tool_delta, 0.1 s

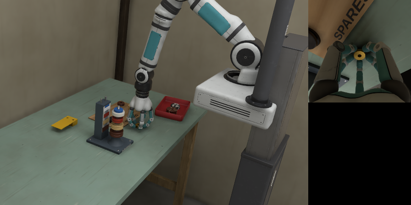R 19 771 1448, 0 100 0, 74 0 -67, 34, tips 0 -25 146, 23 -8 145, 15 20 145, -15 20 145, -23 -7 145. Camera 789, 5 41 91, 99 -12 0

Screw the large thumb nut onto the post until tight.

R500500500500500499499t500503501i498501501m499499501r501499501l502500501
